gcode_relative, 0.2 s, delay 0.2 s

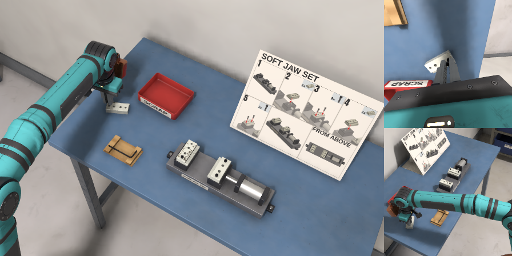R 752 173 53, 0 0 -100, -21 98 0, 9. Camera 124 -525 1240, 49 27 -83, 55 -83 5

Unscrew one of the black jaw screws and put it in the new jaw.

G91 G1 X-0.4 Y0.5 Z-2.4 A0.0 B0.0 C0.0 S0.0
